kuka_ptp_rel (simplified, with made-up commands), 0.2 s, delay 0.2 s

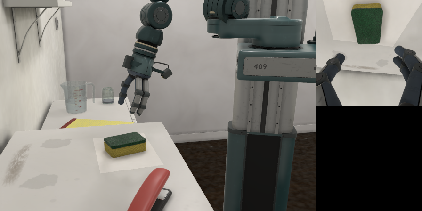R joints 85 -39 27 138 10 -6 -97, 281 -363 123, 23 -26 -94, 76 65 0, 78, tips 0 -46 122, 10 45 123, -10 46 123. Torso joints 885. Camera 1030 -122 358, -93 -21 -29, -22 98 0

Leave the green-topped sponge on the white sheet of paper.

END
